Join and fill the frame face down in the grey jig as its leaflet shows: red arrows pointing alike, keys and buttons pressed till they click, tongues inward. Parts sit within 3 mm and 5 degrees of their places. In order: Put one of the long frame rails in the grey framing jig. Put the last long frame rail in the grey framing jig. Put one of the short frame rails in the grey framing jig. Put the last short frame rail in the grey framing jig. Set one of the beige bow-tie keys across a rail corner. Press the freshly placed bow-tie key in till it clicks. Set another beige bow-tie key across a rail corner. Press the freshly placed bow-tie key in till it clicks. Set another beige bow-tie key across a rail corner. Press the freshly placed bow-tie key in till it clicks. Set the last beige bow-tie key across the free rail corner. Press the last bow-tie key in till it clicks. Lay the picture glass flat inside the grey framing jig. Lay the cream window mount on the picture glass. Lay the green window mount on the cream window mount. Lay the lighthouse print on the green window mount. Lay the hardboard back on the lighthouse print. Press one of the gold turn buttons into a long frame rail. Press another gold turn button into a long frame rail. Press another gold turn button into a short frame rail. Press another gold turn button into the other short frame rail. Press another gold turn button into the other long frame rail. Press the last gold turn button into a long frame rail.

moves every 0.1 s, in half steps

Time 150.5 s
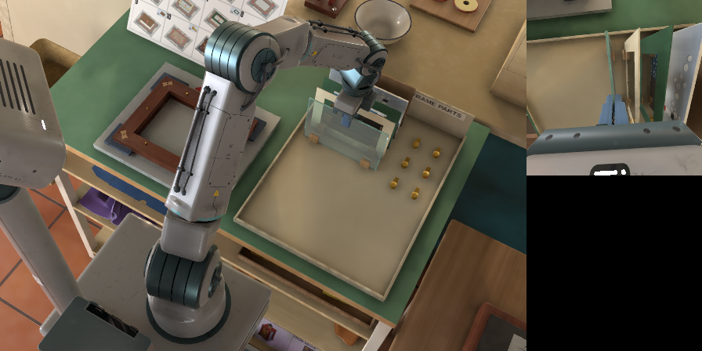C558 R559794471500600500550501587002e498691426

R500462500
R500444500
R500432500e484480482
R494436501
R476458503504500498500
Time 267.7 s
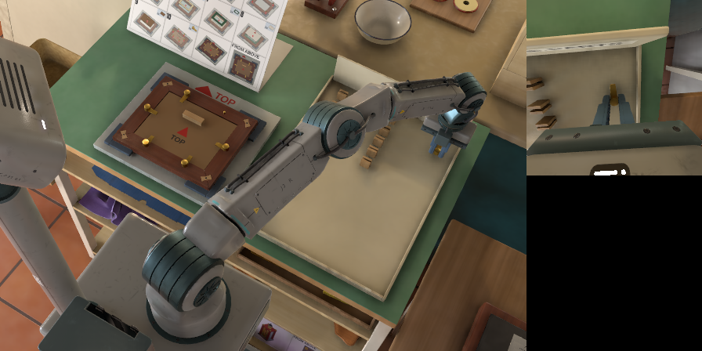C558 R619820470501600500588499452014e542743430

R468428506500480500500
R445424508500464500500e444414522
R417438513498444500500
R397460516498430500500
R383480519498420500500
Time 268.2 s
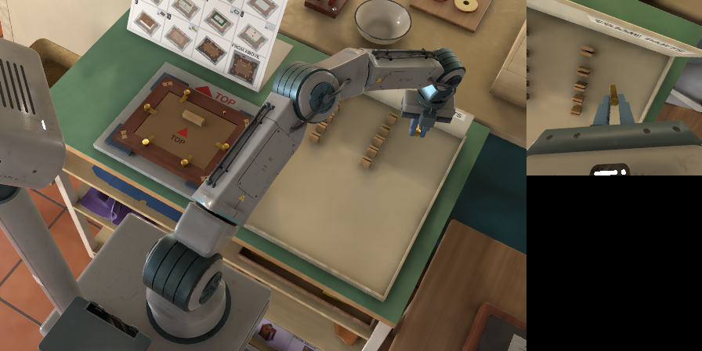C558 R600806473501600501600499494014e527721434

R379492520498418500500
R379498520498416500500
R379500520500416500500e433438494
R379500520500416500500e437444491
R377498520500416500500e442450488
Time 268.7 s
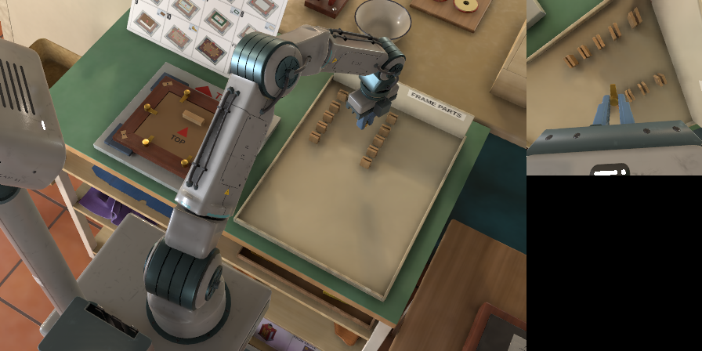C558 R569805478501600501578499563014e509703434

R379498520498418500500
R379500518498418500500
R379500520500418500500
R379498520500416502500
R379498520500416500500e458474487
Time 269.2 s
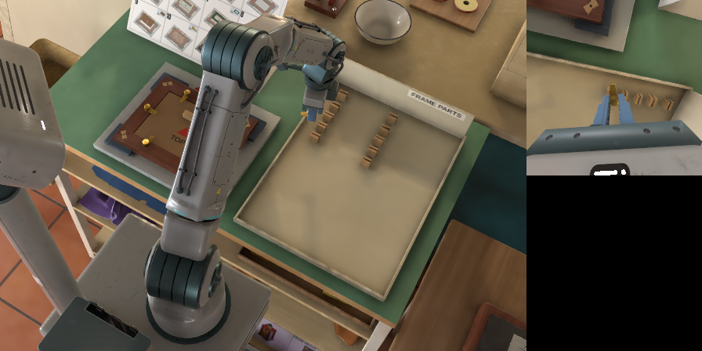C558 R538805484500600500514500599014e497693429

R379500520500418500500e457478491
R379500520500418500500e459482493
R379498518498418500500
R381500518498418500500
R381500519500420500500
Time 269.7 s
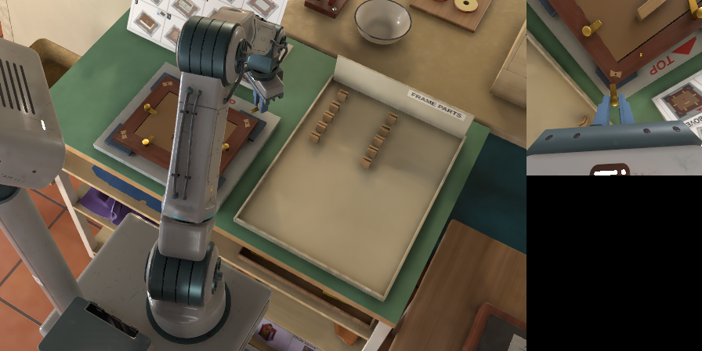C558 R508805489500600499444501583014e486688427

R391502516500424502500
R405504515500434502500
R431518512500452500500
R457532507500470500500
R478536502500486500500
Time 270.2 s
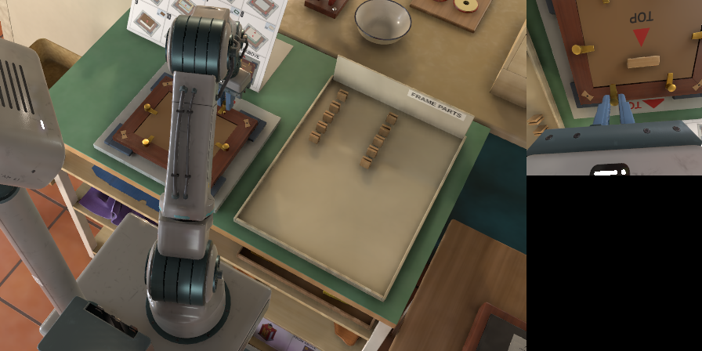C558 R489810492500600499413501550014e482690429

R494528501e494514515
R500516500e493508509
hold
hold
hold
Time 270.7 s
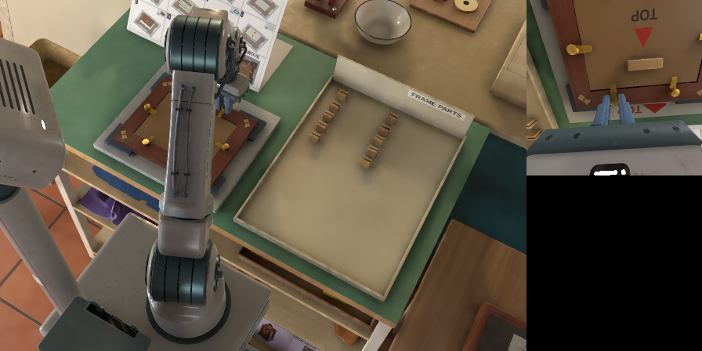C558 R489813492500600499413501550014e481691431

R500504502
R500510502
R500512502
R500512502
R500512500
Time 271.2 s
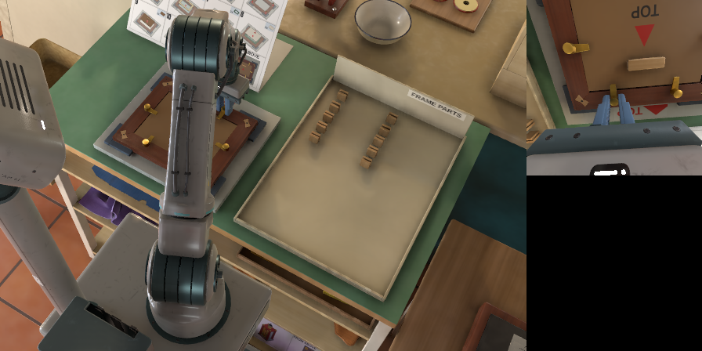C558 R489815493500600499413501550014e481693432

R500512500
hold
hold
hold
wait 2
R500508500
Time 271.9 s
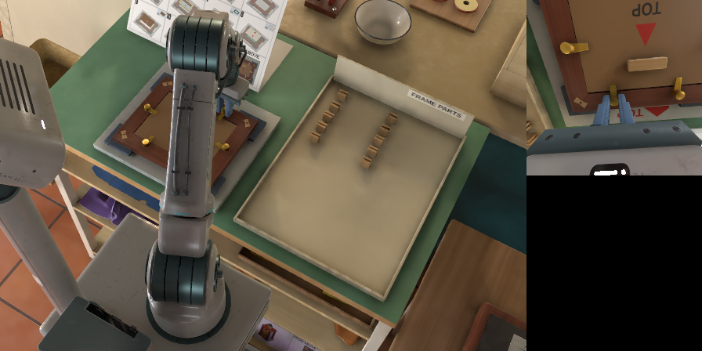C558 R489816493500600499413501550014e481694433

R500514500
R500514500
hold
R500508500
R500502500
R500496500
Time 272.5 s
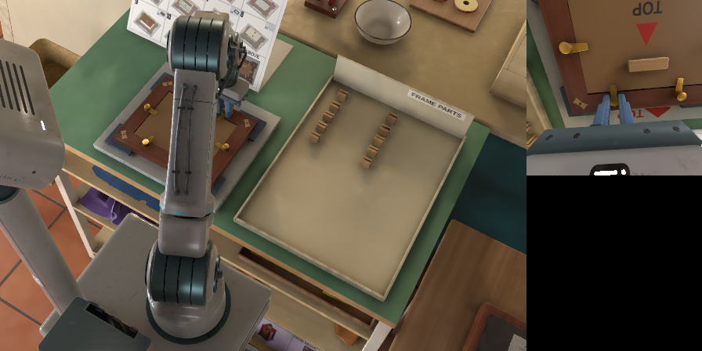C558 R489817493500600499413501550014e481694434

R500492500
hold
hold
hold
R500500500
R500504500500500500511
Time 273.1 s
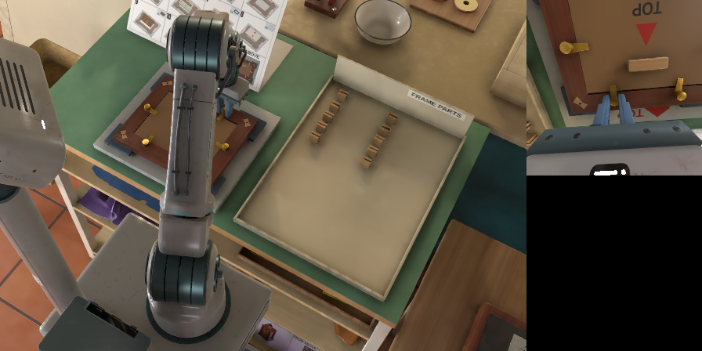C558 R489817493500600499413501550014e481694433

hold
hold
hold
hold
R500494500
R500486500
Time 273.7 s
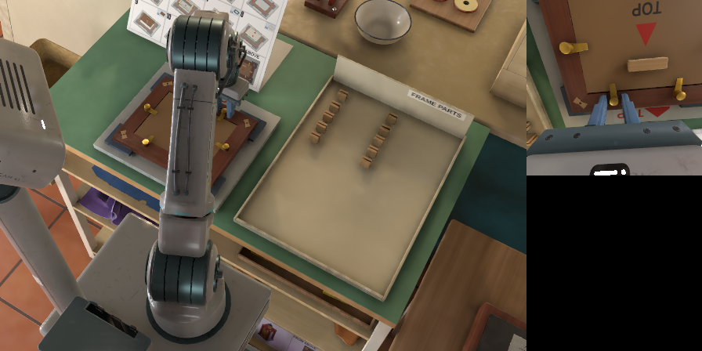C558 R489816493500600499413501550025e481694433

R500462500
R502440498
R502418496
R499410490500500500540e491458453
R497406474500500500540e489452441
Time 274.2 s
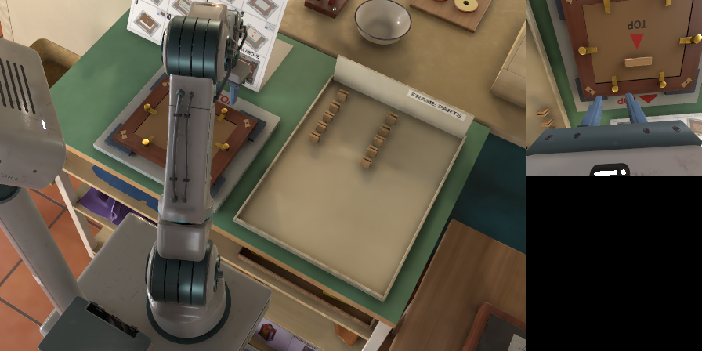C558 R489799491500600499413501550055e480686425

R495410454498500500540e490448431
R495428434
R493450422
R493474418
R494490426
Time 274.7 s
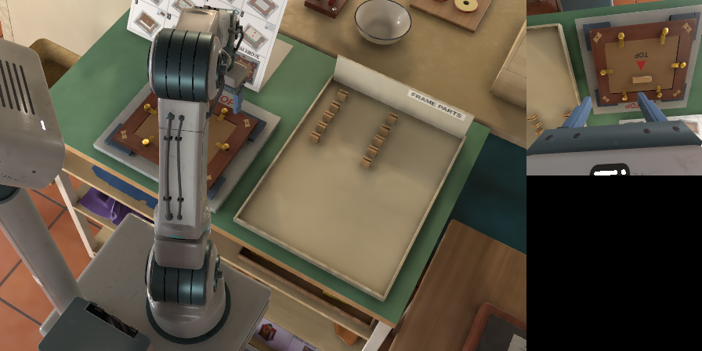C558 R487785474500600499413501550080e479673406

R496500446
R496500468
R498500486
hold
hold
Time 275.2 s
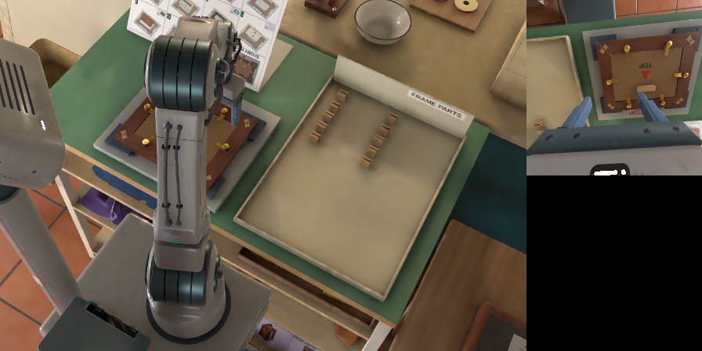C558 R486785468500600498413501550080e478671400

hold
hold
hold
hold
hold
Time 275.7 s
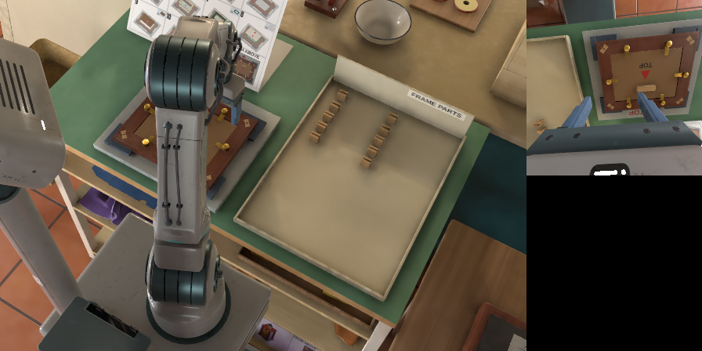C558 R486785468500600498413501550080e478671400

hold
hold
hold
hold
hold
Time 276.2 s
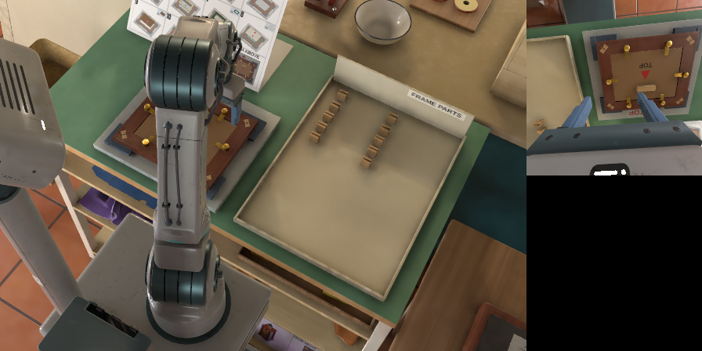C558 R486785468500600498413501550080e478671400

done
